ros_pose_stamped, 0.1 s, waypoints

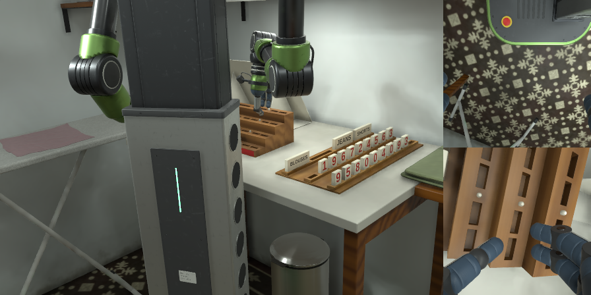R 453 -43 1006, 49 6 -87, 87 -13 48, 26, tips 0 -22 145, 12 21 147, -12 21 147. L 92 221 773, 3 -1 -100, -100 9 -3, 126, tips 0 75 145, 12 -74 147, -12 -74 147. Base. Camera -1035 -438 1398, 88 33 -33, 33 -94 -7
right_pose: {position: {x: 0.4528, y: -0.0426, z: 1.0062}, orientation: {x: 0.722, y: 0.643, z: 0.208, w: 0.146}}
right_gripper: {position: 0.0257}
right_thumb: {thumb_x: 0.0000, thumb_y: -0.0220, thumb_z: 0.1450}
right_index: {index_x: 0.0115, index_y: 0.0210, index_z: 0.1467}
right_middle: {middle_x: -0.0115, middle_y: 0.0206, middle_z: 0.1469}
left_pose: {position: {x: 0.0918, y: 0.2210, z: 0.7729}, orientation: {x: -0.673, y: 0.739, z: -0.010, w: 0.007}}
left_gripper: {position: 0.1261}
left_thumb: {thumb_x: 0.0000, thumb_y: 0.0752, thumb_z: 0.1454}
left_index: {index_x: 0.0115, index_y: -0.0741, index_z: 0.1465}
left_middle: {middle_x: -0.0115, middle_y: -0.0741, middle_z: 0.1465}
base: {forward: 0.0000, left: 0.0000, turn_left: 0.000}

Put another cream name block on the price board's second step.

right_pose: {position: {x: 0.4736, y: -0.1048, z: 1.0051}, orientation: {x: 0.638, y: 0.718, z: 0.218, w: 0.170}}
right_gripper: {position: 0.0244}
right_index: {index_x: 0.0115, index_y: 0.0211, index_z: 0.1466}
right_middle: {middle_x: -0.0115, middle_y: 0.0207, middle_z: 0.1469}
left_pose: {position: {x: 0.0916, y: 0.2217, z: 0.7728}, orientation: {x: -0.675, y: 0.737, z: -0.011, w: 0.010}}
base: {forward: 0.0001, left: -0.0002, turn_left: 0.000}
